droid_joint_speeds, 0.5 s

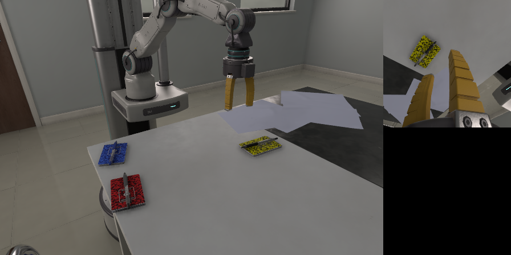R joints -15 43 66 71 55, 558 139 891, 0 0 -100, -63 -78 0, 62. Torso joints 372. Camera 1113 -353 1173, -77 45 -44, 52 85 -3

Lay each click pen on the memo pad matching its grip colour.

done
